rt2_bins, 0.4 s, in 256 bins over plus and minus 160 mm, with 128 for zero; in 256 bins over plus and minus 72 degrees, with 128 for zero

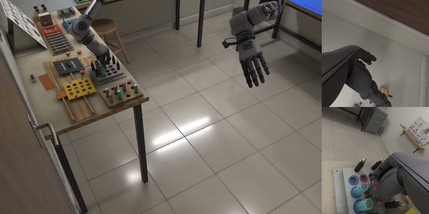R 214 -449 866, -1 1 -100, -9 100 1, 11, tips 15 33 124, 21 58 126, 5 59 125, -12 42 56, -28 39 51. L 481 332 1126, 34 53 -78, -92 2 -39, 96, tips 15 12 123, 26 -105 124, 5 -106 125, -16 -106 122, -40 -102 103. Base. Camera 1366 306 1778, -68 -25 -69, -33 94 -2

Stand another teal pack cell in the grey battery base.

0 128 128 128 128 128 128 221 127 118 131 128 133 130 128 133 129 128 128 128 128 128 128 128 128 128 128 128 128 0 128 128 128 128 128 128 128 128 128 128 128 128 128 128 128 128 128 128
